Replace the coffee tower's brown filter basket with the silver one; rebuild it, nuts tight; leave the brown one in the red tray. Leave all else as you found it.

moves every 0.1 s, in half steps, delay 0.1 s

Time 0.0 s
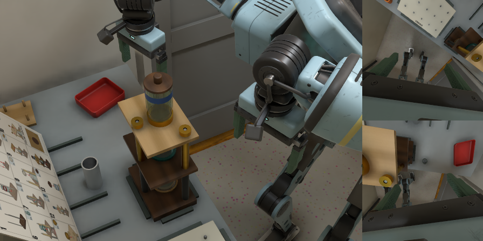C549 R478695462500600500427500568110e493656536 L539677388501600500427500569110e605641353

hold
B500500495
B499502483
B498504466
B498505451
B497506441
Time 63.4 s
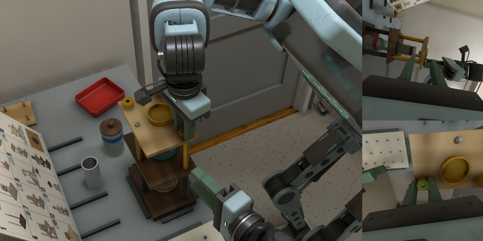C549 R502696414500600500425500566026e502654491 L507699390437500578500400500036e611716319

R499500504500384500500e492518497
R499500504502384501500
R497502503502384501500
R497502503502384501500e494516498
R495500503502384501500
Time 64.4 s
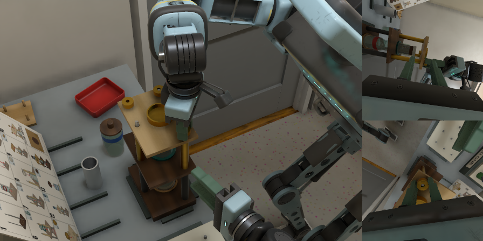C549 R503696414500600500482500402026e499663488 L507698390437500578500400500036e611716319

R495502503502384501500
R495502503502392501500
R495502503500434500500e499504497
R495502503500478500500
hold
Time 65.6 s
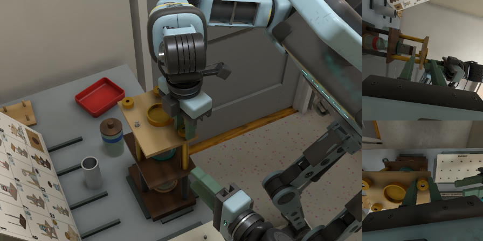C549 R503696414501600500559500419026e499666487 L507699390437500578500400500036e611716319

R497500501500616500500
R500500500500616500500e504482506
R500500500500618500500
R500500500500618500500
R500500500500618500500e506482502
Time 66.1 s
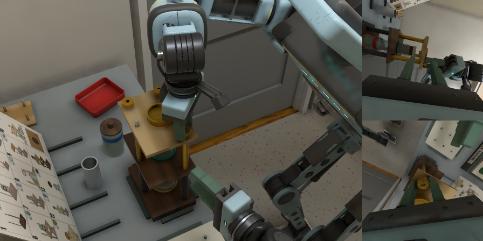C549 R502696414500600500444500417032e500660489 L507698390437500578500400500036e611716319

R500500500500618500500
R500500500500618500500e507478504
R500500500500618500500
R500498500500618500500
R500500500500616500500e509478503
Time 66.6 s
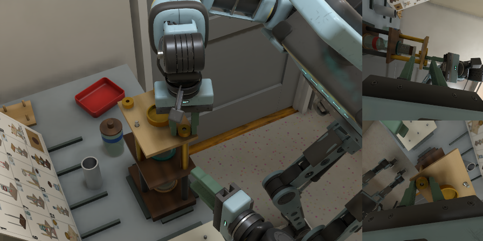C549 R502696414500600500401500515032e502655491 L507699390437500578500400500036e611716319

R500500500500616500500
R500500500500618500500e511476504
R500500500500618500500
R500498500500618500500
R501500498500618500500e514476503
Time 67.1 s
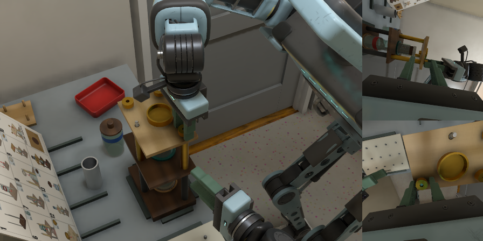C549 R502696414500600501470499596032e505649491 L507698390437500578500400500036e611716319

R500500500500616500500
R502498501500618500500e516472503
R500500500500610500487
R500500500499566502500
R500502500500522500500
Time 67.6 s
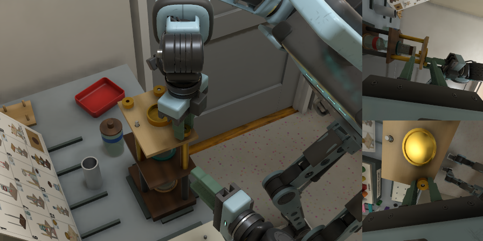C549 R502696414500600501561499579024e508643492 L507699390437500578500400500036e611716319

R500500500
R500500500500492500492
R500502500500450500500e483526501
R500502500500404500500
R500502500500386500500
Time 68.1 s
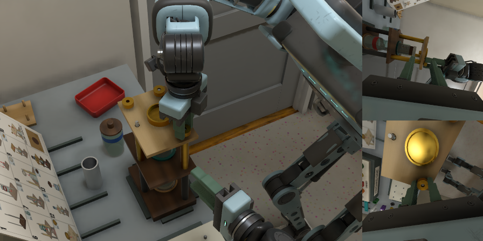C549 R502696414500600501540499592024e507645492 L507698390437500578500400500036e611716319

R499502502500382500500e487526502
R501502503500380500500
R501502503500382500500e491518501
R499502504500388500500e494510498
R499502504500394500500
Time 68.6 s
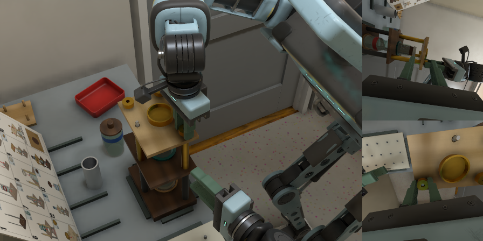C549 R503695414500600500429500570024e503652491 L507698390437500578500400500036e611716319

R499502504500392500500e492516497
R499502504502384501500
R496502505502382501500
R496502505502382501500e493518496
R494502504502382501500
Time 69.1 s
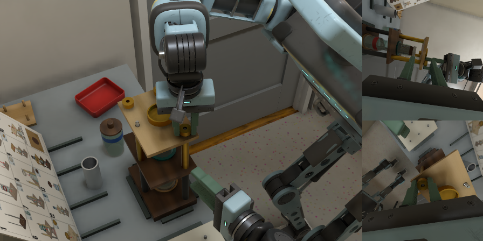C549 R503695414500600500404500471024e501658490 L507698390437500578500400500036e611716319

R494502504502382501500e495516496
R492502504502382501500
R492502504502380501500e495518496
R494502504502382501500
R494502504502382501500e497512497
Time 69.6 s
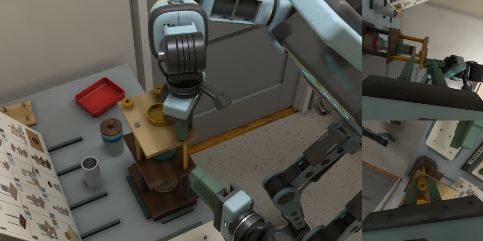C549 R503695414501600500485500401024e500663488 L507698390437500578500400500036e611716319

R492502504502382501500
R493502502501384503500
R495502503499416502500e497508501
R495504503499464502500
hold
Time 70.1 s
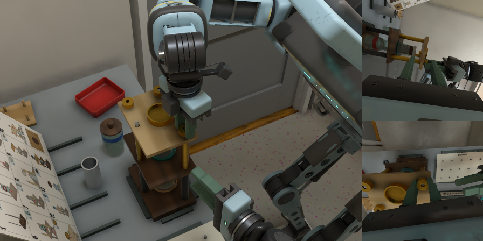C549 R503695414501600500562500422024e499665488 L507698390437500578500400500036e611716319

R493502502
hold
hold
R498500499500500500500
hold
hold
hold
R500500500
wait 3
R497502501502550501510e504482506
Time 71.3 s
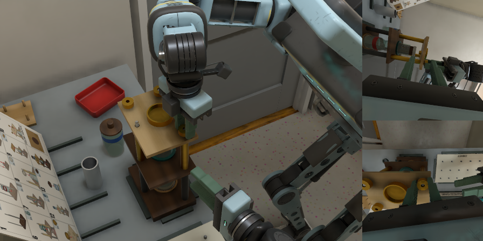C549 R503695414501600500563500422024e499665487 L507698390437500578500400500036e611716319

R495502503502600501508
R495502503500616500500
R498500499500618500500e504484506
R500500500500618500500
R500498500499618502500e506478506
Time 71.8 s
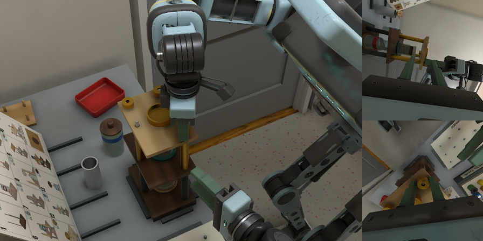C549 R502696414501600500486500401032e500661489 L507699390437500578500400500036e611716319

R500500500500618500500
R500500500500618500500e507480504
R500500500500618500500
R500498500500616500500e509478505
R500500500500616500500
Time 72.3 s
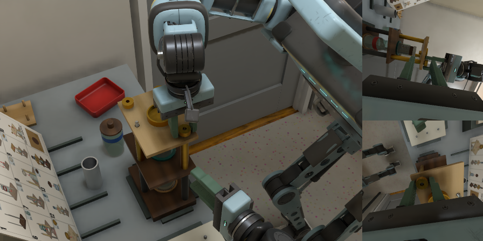C549 R502695414500600500402500481032e502654491 L507699390437500578500400500036e611716319

R500500500500618500500e509478503
R502500501500618500500
R500498500500618500500e511476504
R500500500500618500500
R501500498500616500500e514476503
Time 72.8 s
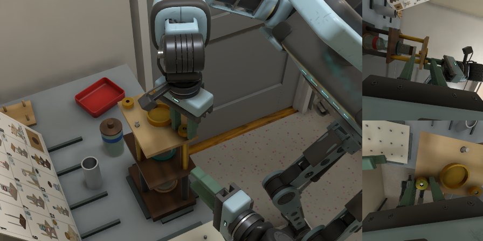C549 R502695414500600501432500573032e504650491 L507699390437500578500400500036e611716319

R500500500500616500500
R500498500500618500500e516474503
R500500500500618500500
R500500500499608502487
R501500498499566502500e513482505
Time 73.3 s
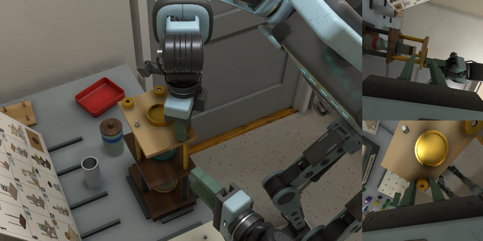C549 R502696414500600501546499589032e509642492 L507698390437500578500400500036e611716319

R502500501500524500500
R500500500
R500500500500490500500
R500500500500448500500e479530499
R500500500500406500490
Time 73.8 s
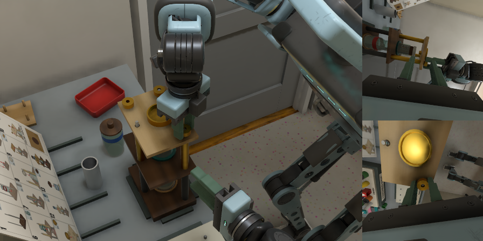C549 R502696414500600501556500583026e508643492 L507698390437500578500400500036e611716319

R500500500501386498500
R501500503501382498500e485526499
R501500503501382498500
R499500502501384498500e488524498
R499500504500390500500
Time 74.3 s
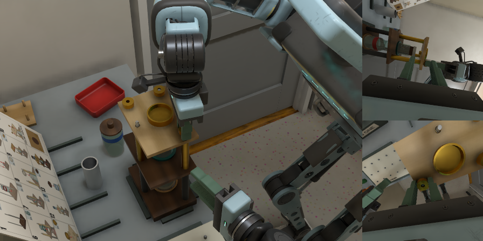C549 R502695414500600500453500588026e504651491 L507699390437500578500400500036e611716319

R499500504500396500500e496508501
R499500504502392501500
R497502503502386501500e494514498
R497502503502384501500
R497502503502384501500
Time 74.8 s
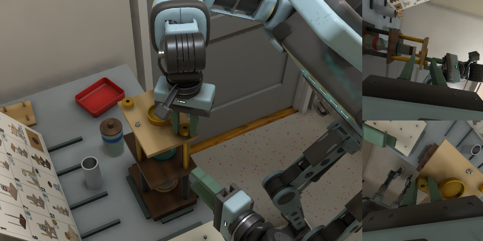C549 R503695414500600500401500514026e502654491 L507699390437500578500400500036e611716319

R495502503502384501500e493520496
R494502504502382501500
R494502504502382501500e495516496
R492502504502384501500
R492502504502384501500e496514499
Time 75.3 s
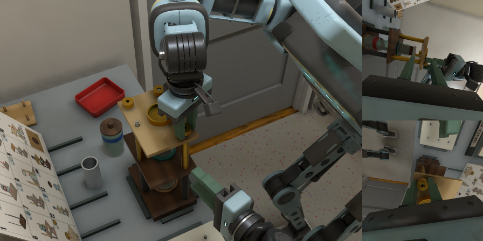C549 R503695414501600500454500411026e500661489 L507699390437500578500400500036e611716319

R495502503500382500500
R495502503500382500500e496512499
R495502503500384500500
R495502503502420501500
R495502503502466501500
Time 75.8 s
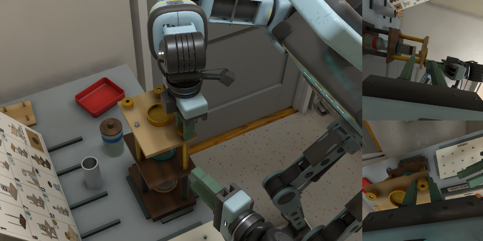C549 R503695414501600500557500418026e499664487 L507698390437500578500400500036e611716319

hold
hold
R500500500500500500500
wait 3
R497500501
R497500501500526500510e503488505
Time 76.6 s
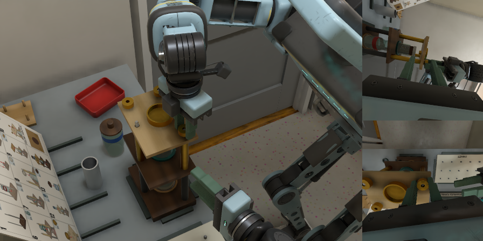C549 R503695414501600500564500423026e499664487 L507699390437500578500400500036e611716319

R495500503499570502506
R495500503500602500500e504482508
R499500502500612500500
R500500500500616500500e505482504
R500500500500618500500
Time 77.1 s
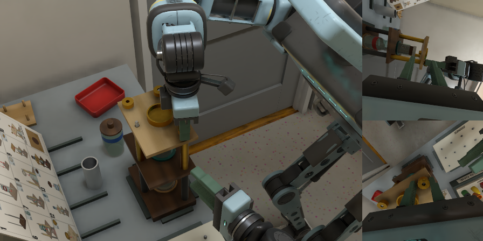C549 R502695414500600500491500400032e500660489 L507698390437500578500400500036e611716319

R500500500500618500500e506480506
R500500500500618500500
R500500500500616500500e507480504
R500500500500616500500
R500500500500618500500e509478503
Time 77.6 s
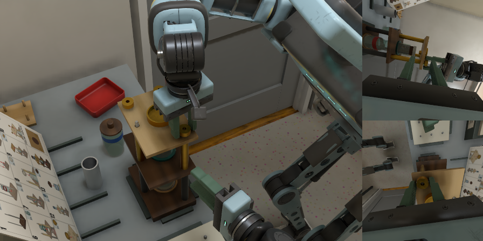C549 R502695414500600500406500466032e502655491 L507699390437500578500400500036e611716319

R500500500500618500500
R502498501500618500500e509478503
R500500500500618500500
R500500500500616500500e512476502
R500500500500616500500
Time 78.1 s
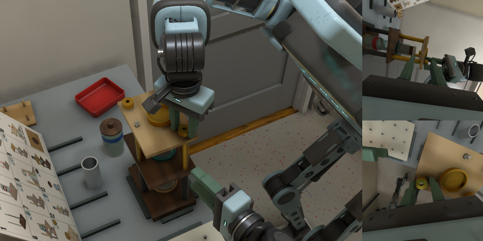C549 R502695414500600501421500562032e504650491 L507698390437500578500400500036e611716319

R500498500500618500500e516474503
R500500500498618499500
R500500500500618500500e516474501
R500498500500618500500
R501498498499598502487
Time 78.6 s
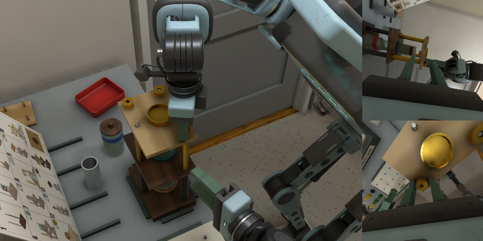C549 R502695414500600501532499595032e509642492 L507698390437500578500400500036e611716319

R500500500500552500500e511486499
hold
hold
R499500502500480500500
R499502502500436500500
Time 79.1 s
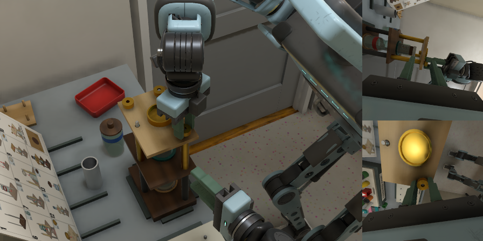C549 R502695414500600500562500578025e511640492 L507699390437500578500400500036e611716319

R499502502502398501490
R499502502500384500500
R499502502500380500500
R499502504502380501500e486524497
R499502504502382501500
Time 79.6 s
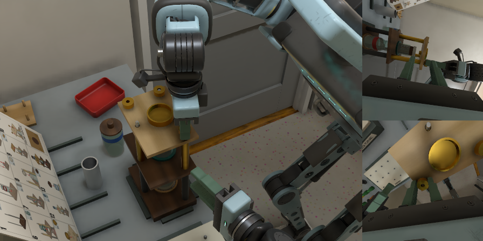C549 R502695414500600500468500595025e505648491 L507699390437500578500400500036e611716319

R499502504502382501500e488524498
R499502504502382501500
R496502505502382501500e491520497
R496502505502380501500
R496502505502380501500e493518496
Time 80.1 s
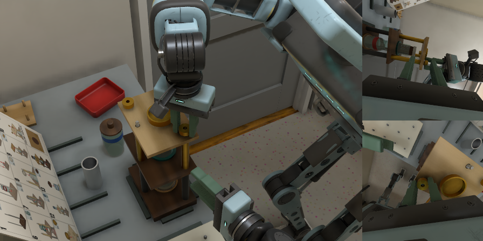C549 R503695414501600500403501524025e503653491 L507698390437500578500400500036e611716319

R497502503502382501500
R494502504500382500500e492518497
R494502504500382500500
R494502504501382503500
R495504503501382503500e496516494
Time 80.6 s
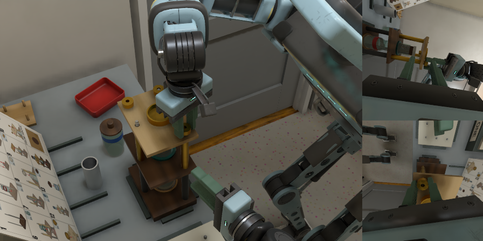C549 R503695414501600500445500416025e500660489 L507698390437500578500400500036e611716319

R495504503502382501500
R492502504500382500500e496512499
R492502504500380500500
R495502503500400500500
R495504503502446501500
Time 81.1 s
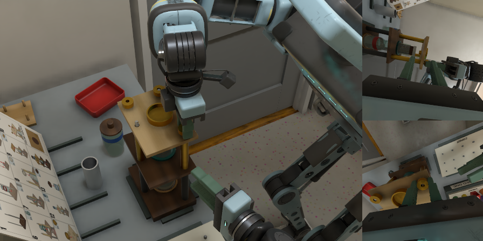C549 R503695414501600500551500414025e499664488 L507698390437500578500400500036e611716319

hold
R495502503500498500500
hold
R497500501
hold
hold
R497500501
R500500500
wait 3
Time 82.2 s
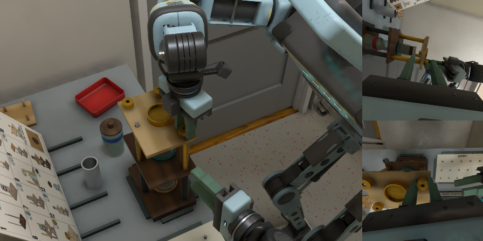C549 R503695414500600500563500422025e499664487 L507699390437500578500400500036e611716319

R497502501500550500510e504482508
R495502503500600500507
R497500503500616500500
R499500502500618500500e504482506
R500500500500618500500
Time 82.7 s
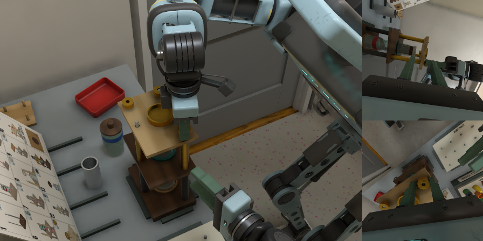C549 R502695414501600500497500400032e500661489 L507699390437500578500400500036e611716319

R500500500499618502500e506480506
R500500500500618500500
R500498500500616500500e508480503
R500500500500618500500
R501500498500618500500e509478503
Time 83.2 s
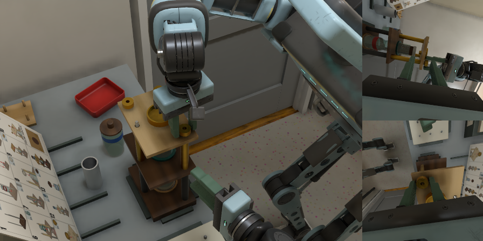C549 R502695414500600500405500470032e502655490 L507699390437500578500400500036e611716319

R500500500500618500500
R500500500500618500500e509478503
R500500500500618500500
R500498500500616500500e511478504
R500500500500616500500
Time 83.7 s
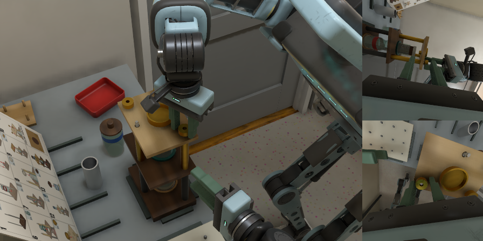C549 R502695414500600501424500565032e504650491 L507699390437500578500400500036e611716319

R500500500500618500500e516472503
R500500500500618500500
R501498498499618502500
R501500498500618500500e518474502
R500500500498608499487
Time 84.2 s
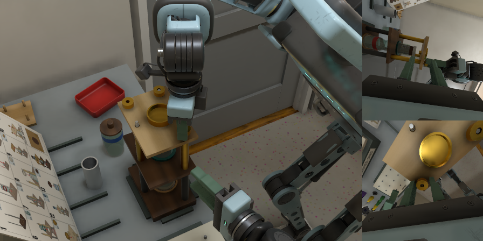C549 R502695414500600501526499597032e508643491 L507699390437500578500400500036e611716319

R500498500500566500500
R500500500500524500500
hold
R500500500500492500500
R499500502500448500500
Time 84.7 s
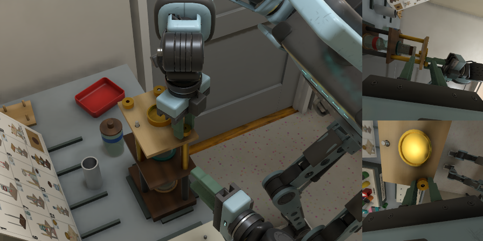C549 R502695414500600500562499578025e510640492 L507699390437500578500400500036e611716319

R499500502500404500490
R499500502500386500500
R499500502500382500500e484526499
R501500503500382500500
R501500504500382500500e487522500
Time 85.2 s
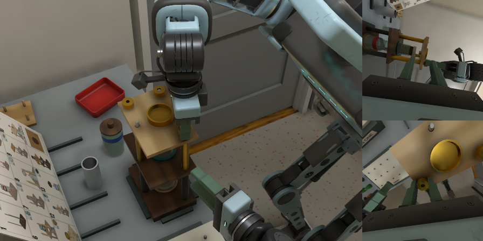C549 R502695414500600500474500597025e506646491 L507698390437500578500400500036e611716319

R499500504500382500500
R499500504500382500500e488522498
R497502503502382501500
R497502503502382501500e491522497
R496502505502382501500
